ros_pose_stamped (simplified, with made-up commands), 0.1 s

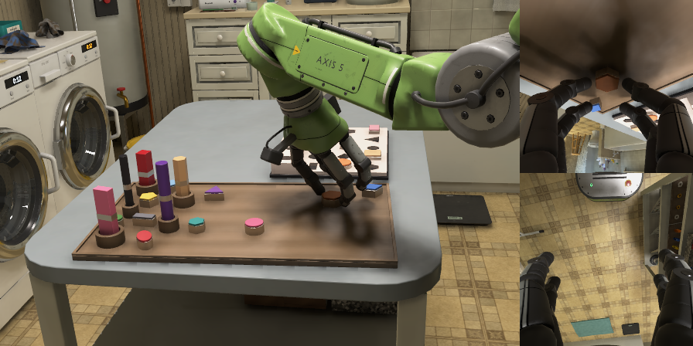R 388 -28 127, 0 0 -100, 0 100 0, 126, tips 18 -74 147, 18 74 147, -18 74 147, -18 -74 147. L 324 435 34, 35 -24 -91, 56 83 0, 37, tips 19 27 147, 18 -26 146, -18 -27 147, -18 26 147. Base. Camera -523 235 401, 87 33 -37, 34 -94 -5
right_pose: {position: {x: 0.3877, y: -0.0284, z: 0.1271}, orientation: {x: 0.000, y: -1.000, z: 0.000, w: 0.001}}
right_gripper: {position: 0.1261}
right_thumb: {thumb_x: 0.0184, thumb_y: -0.0738, thumb_z: 0.1467}
right_index: {index_x: 0.0184, index_y: 0.0736, index_z: 0.1467}
right_middle: {middle_x: -0.0184, middle_y: 0.0736, middle_z: 0.1467}
right_ring: {ring_x: -0.0184, ring_y: -0.0736, ring_z: 0.1467}
left_pose: {position: {x: 0.3242, y: 0.4347, z: 0.0337}, orientation: {x: 0.286, y: 0.933, z: -0.065, w: 0.206}}
left_gripper: {position: 0.0369}
left_thumb: {thumb_x: 0.0186, thumb_y: 0.0267, thumb_z: 0.1467}
left_index: {index_x: 0.0184, index_y: -0.0263, index_z: 0.1465}
left_middle: {middle_x: -0.0184, middle_y: -0.0265, middle_z: 0.1466}
left_ring: {ring_x: -0.0184, ring_y: 0.0264, ring_z: 0.1467}
base: {forward: 0.0000, left: 0.0000, turn_left: 0.000}

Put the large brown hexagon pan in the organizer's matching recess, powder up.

right_pose: {position: {x: 0.3877, y: -0.0283, z: 0.1271}, orientation: {x: 0.000, y: -1.000, z: 0.000, w: 0.001}}
left_pose: {position: {x: 0.3242, y: 0.4347, z: 0.0339}, orientation: {x: 0.286, y: 0.933, z: -0.065, w: 0.207}}
left_gripper: {position: 0.0296}
left_thumb: {thumb_x: 0.0186, thumb_y: 0.0206, thumb_z: 0.1467}
left_index: {index_x: 0.0184, index_y: -0.0213, index_z: 0.1465}
left_middle: {middle_x: -0.0184, middle_y: -0.0205, middle_z: 0.1466}
left_ring: {ring_x: -0.0184, ring_y: 0.0214, ring_z: 0.1467}
base: {forward: 0.0000, left: 0.0001, turn_left: 0.000}
